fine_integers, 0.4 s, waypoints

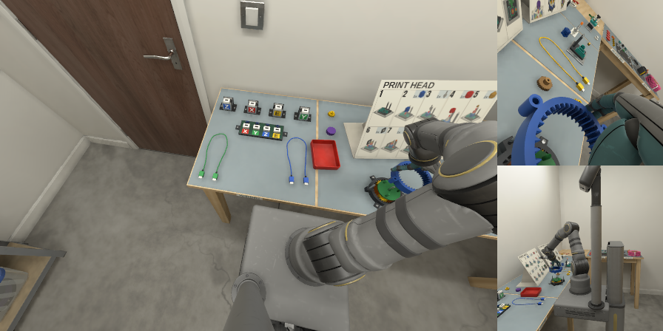R 351 -305 127, -1 -1 -100, -21 -98 2, 81, tips 14 -21 97, 18 99 99, 3 99 100. Base. Camera 2 170 686, 46 9 -89, 19 -98 0
35094,-30534,12678,31095,-3286,-209,8060,1394,-2085,9715,1824,9859,9874,343,9859,9986,0,0,0

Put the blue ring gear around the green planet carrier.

33672,-28851,9204,30257,-7816,-387,8060,1298,-1777,9817,1737,8468,10369,430,9282,10080,1,7,-1
